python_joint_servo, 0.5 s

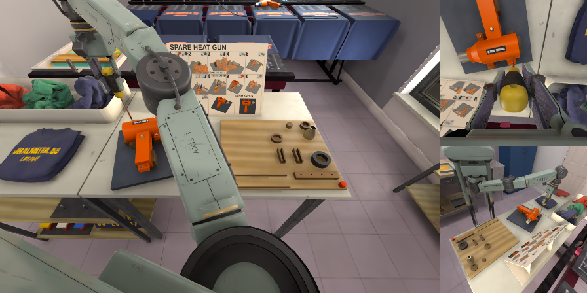R joints -36 110 -83 34 -80 113 -130, 596 531 234, -8 -3 -100, -40 92 0, 30. Torso joints 611. Base. Head 20 50. Camera 228 26 536, 60 22 -77, 34 -94 0
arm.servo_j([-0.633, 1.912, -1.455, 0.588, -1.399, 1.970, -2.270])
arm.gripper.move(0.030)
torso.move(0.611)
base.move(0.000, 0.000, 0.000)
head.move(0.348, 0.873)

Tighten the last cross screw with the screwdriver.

arm.servo_j([-0.618, 1.903, -1.452, 0.617, -1.396, 1.959, -2.256])
arm.gripper.move(0.022)
